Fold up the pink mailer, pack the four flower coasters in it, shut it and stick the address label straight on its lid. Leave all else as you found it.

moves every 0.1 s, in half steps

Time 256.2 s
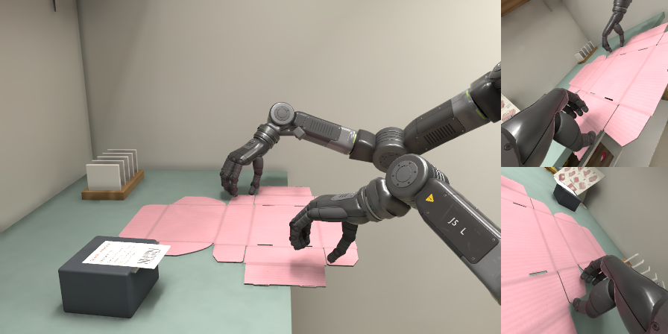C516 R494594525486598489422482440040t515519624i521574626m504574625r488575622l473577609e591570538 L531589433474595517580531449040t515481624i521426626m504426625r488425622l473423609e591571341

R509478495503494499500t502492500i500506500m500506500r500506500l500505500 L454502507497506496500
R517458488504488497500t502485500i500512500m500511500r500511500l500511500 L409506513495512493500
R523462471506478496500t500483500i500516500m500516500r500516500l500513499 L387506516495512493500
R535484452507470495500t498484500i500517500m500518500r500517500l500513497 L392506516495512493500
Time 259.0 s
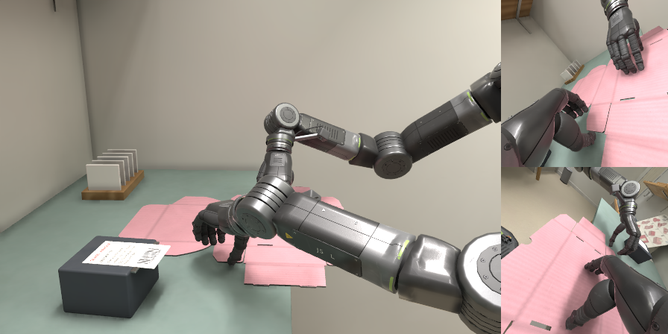C516 R517596491499600498486498401096t516488623i521604625m505606624r487607622l472604602e588572530 L488593439481593532548538421040t515481624i521426626m504426625r488425622l473423609e570565360

Rt499500500m498501502 L500502513
L504500520
L502498519
Rm498502501 L502490514
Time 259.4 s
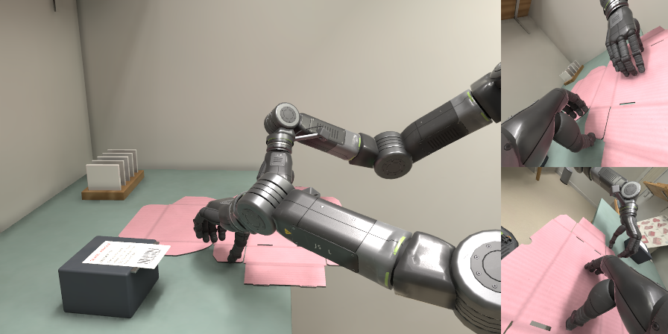C516 R517595491499600498486498401096t515487623i521604625m504606625r487607622l472604602e588572530 L488593442481593532548538421042t513483624i521426626m504426625r488425622l473423609e570565362

L502480510e493488496
L501464512t503496501
Rm498503501 L501456516500500500500t504494501
L501454530491506496500t505492500
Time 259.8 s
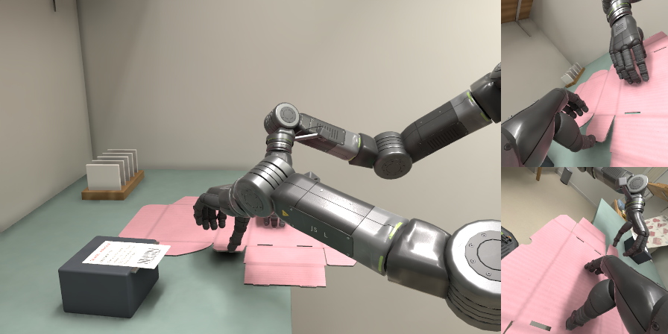C516 R517595491499600498486498401096t515487623i521604625m504605625r487607622l472604602e588572530 L488586445481593531548536420045t512486625i521426626m504426625r488425622l473423609e568562362

Rt500501500 L503456544483510489500t506491500
R502516501506500496500m498504501 L505462563479512488500t507489499
L506472579478512489500t508488499
L508494588486512493500t509486499
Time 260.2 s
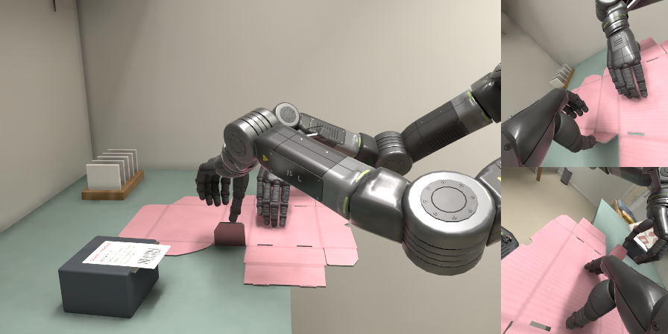C516 R517595490499600498486498401096t515488623i521604625m504605626r487607622l472604602e588572530 L489578455490598518543521412046t511487625i521426626m504426625r488425622l473423609e558552374

R502518501t500499500m498505500 L508522588494512495500t509485498
L507552572499510497500t507490499
L503556557502508501500t502502500
L503550539502506501500t500506501
